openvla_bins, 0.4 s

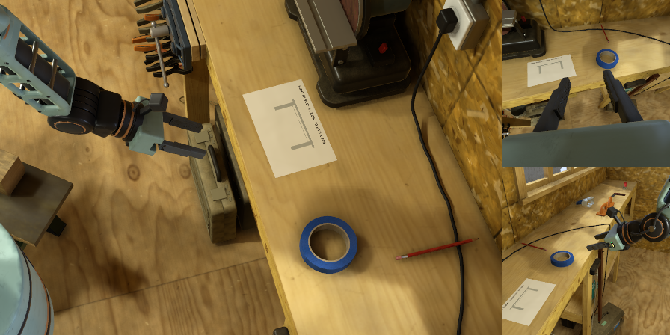R -89 -46 1254, 85 23 47, 13 78 -62, 50. Camera 1327, 4 -46 -89

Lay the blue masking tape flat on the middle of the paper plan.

186 167 148 139 109 132 159
